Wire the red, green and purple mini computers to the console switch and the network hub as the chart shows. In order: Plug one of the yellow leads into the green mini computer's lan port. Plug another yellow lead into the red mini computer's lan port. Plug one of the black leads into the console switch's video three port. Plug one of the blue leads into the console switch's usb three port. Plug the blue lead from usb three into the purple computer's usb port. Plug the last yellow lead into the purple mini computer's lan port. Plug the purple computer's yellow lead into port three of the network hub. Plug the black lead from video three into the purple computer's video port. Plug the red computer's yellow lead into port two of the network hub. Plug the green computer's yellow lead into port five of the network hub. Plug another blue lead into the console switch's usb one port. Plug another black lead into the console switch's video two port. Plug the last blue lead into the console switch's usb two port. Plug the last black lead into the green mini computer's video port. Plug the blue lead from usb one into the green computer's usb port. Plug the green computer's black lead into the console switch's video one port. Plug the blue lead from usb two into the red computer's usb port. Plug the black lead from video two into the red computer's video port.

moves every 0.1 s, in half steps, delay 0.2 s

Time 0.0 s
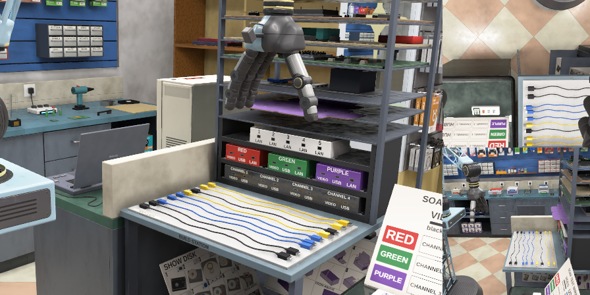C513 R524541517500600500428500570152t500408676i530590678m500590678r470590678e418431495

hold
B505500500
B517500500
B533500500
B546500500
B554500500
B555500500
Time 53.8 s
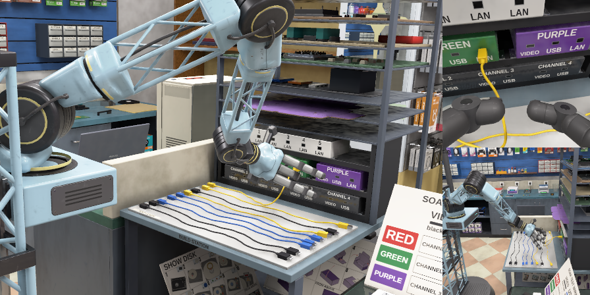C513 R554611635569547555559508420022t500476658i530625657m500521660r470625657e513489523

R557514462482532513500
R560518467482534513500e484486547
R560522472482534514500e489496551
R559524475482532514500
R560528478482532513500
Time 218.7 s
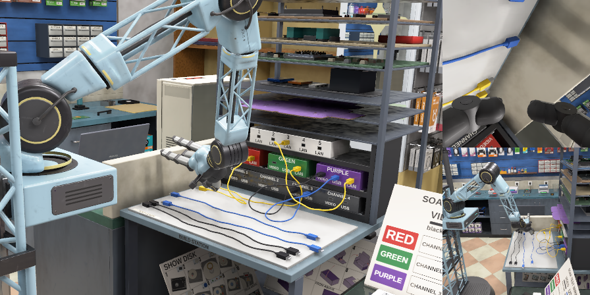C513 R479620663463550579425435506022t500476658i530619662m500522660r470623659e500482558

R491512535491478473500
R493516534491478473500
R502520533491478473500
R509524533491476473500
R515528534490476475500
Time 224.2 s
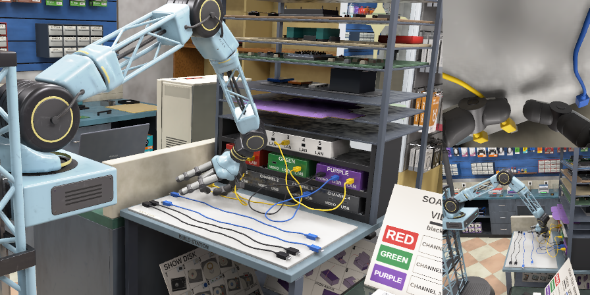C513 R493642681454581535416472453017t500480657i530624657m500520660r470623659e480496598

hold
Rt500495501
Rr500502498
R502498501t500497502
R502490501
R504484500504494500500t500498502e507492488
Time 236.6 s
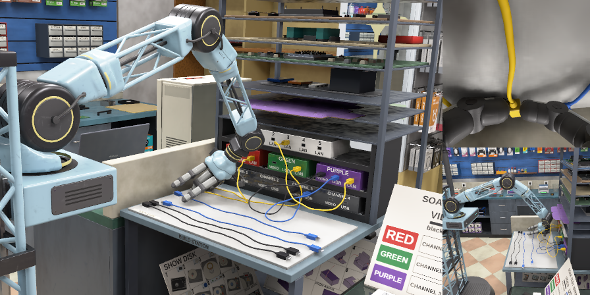C513 R484643688443578525444485419010t500481657i530622660m500514659r470621660e481505603

Ri500496503r500494505
Ri500495503
Rt500503499i500496503m500496499r500499500
R498498499t500505498i500495504m500492497r500501499
R497496497t500508496i500492505m500488494r500499501
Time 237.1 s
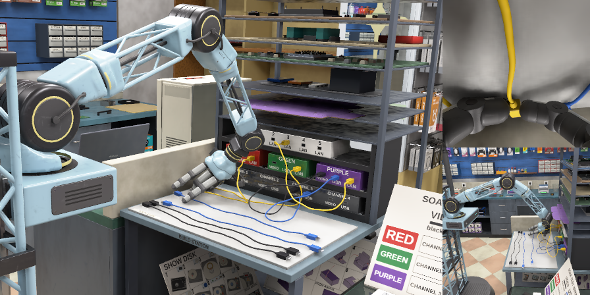C513 R484643688443578525444485419009t500481657i530614665m500513660r470614666e481505603

R493488491t500511495i500492505m500484491r500492505
R489480485t500512493i500493504m500482489r500492505
R478470472i500492505
R468460456t500510495i500492505m500486492r500492504
R464450443t500509495i500492504m500487493r500492505
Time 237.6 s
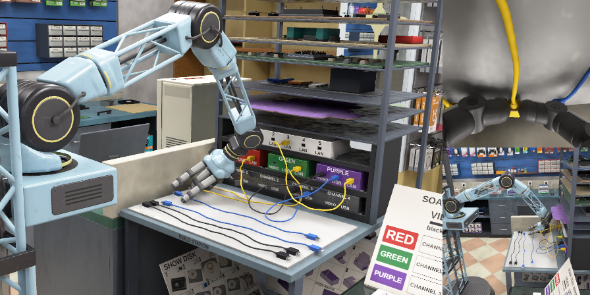C513 R482640686443578525444485419008t500482658i530606670m500513660r470607670e479500601

R468446443m500486492r500492505e489428457
R481452461r500493503
R496458483499500502500t500511494i500497501m500483490r500498501
R505450498499504502500t500512493m500481488r500499500
R513440499500510500500t500509495i500496502m500485492r500497501
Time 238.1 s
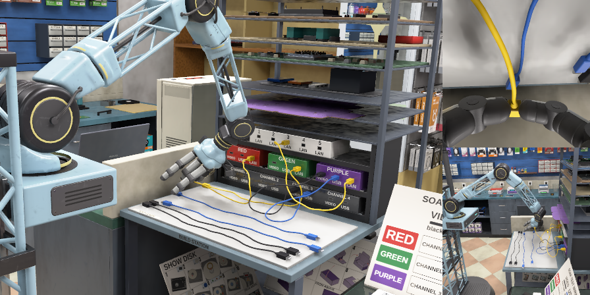C513 R475628674443578526443486419008t500482658i530597675m500513660r470597676e476484592

R522434493502520501500t500508495m500487493r500497501
R530438490504528501500i500499501r500497501
R536444490504534500500
R534448489504536500500t500510495i500501499m500485491
R534456489504536500500t500512493m500482489
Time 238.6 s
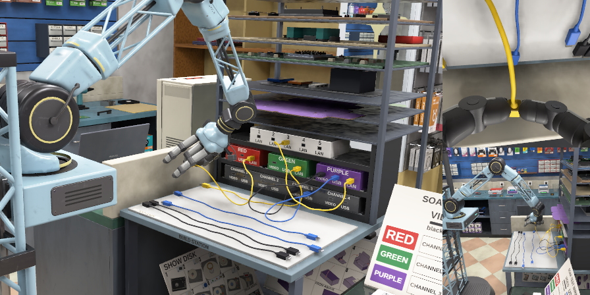C513 R480613673448577537431487429007t500482658i530594677m500513660r470594676e473471583

R538462491504536500500t500513492m500480487r500501500e498462454
R537466493504536500500t500515491m500477485
R537470493504536500500t500516490m500475483
R537472493504536500500t500517489m500474482
R539476493504536500500
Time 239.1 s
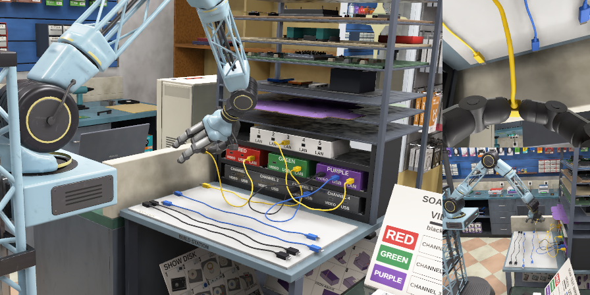C513 R490602671464576554411489455007t500482658i530594676m500513660r470595676e471461572

R539478493504536500500
R539480493504536500500
R540480496505536498500
R541484494505536498500
R539484498505536498500
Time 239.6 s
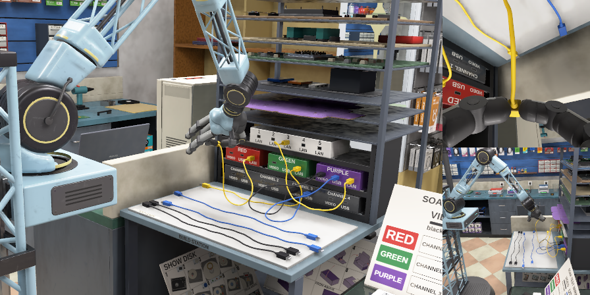C513 R499597670481574565402490483007t500482658i530595676m500513660r470595677e469456566

R541488499504536500500
R540490500504536500500
R542492501504536500500
R542492501505538498500
R544494504505538498500
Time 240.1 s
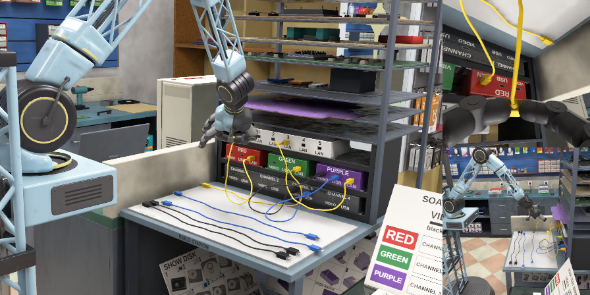C513 R512593670506571570402491518007t500482658i530595676m500513660r470595677e468453561

R546496509505538498500
R549500512503536497500
R547502516503534497500
R545504517503532497500
R542508520503530497500
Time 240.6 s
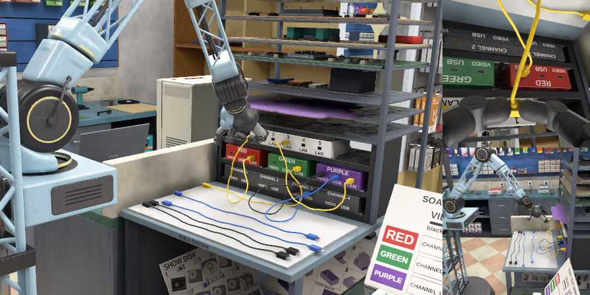C513 R524593671529568567413489548007t500482658i530595676m500513660r470595677e459454572

R538512523503524497500
R533514525501514496500
R527516523501506498500
R516510515t500518489m500473481
hold
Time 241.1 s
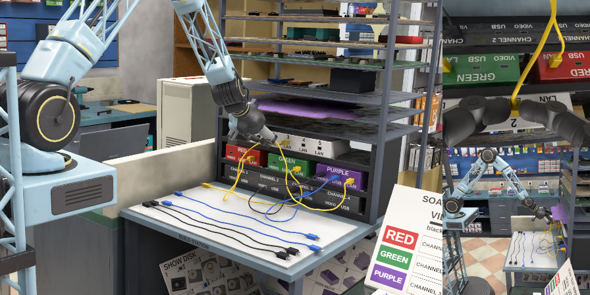C513 R534596676542567562424489564007t500482658i530595676m500513660r470595677e454459585

R501500503
hold
hold
hold
R502500505495498496500
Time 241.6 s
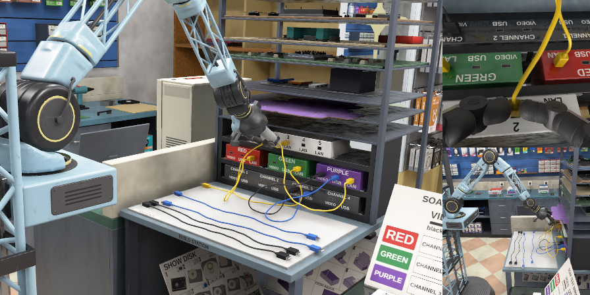C513 R535597678542566562424489564007t500483658i530595676m500513661r470595677e454460586

R505500508490498494500t500517490i500499501m500474483r500499500
R506500513488498493500t500514492m500478486r500498500
R508498512488498493500i500498501m500478487
R510498508t500512493m500480488r500499500
R506500507t500509495m500485492
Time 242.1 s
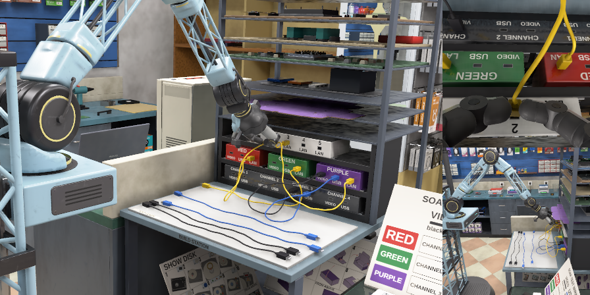C513 R536597679544569558423496564007t500483659i530594677m500513661r470593677e450461589

R505502504t500511493m500482489r500501500
R505500504t500513492i500501499m500479487
R504500506t500514491i500502499m500477485r500501500
R507500505t500516490m500474483
Rt500517489m500472481
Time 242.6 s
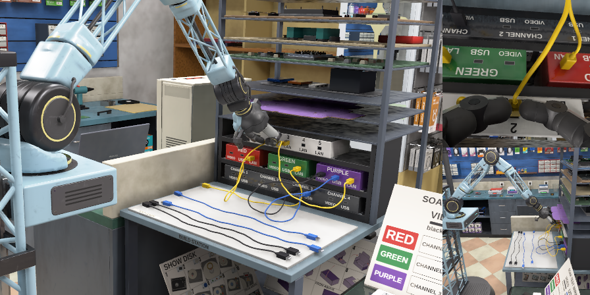C513 R537596681545569556423499564007t500483659i530592677m500513661r470594677e450462590

Rt500518488m500471480
R501502503
hold
R501502503501498498500
R505500504503498497500
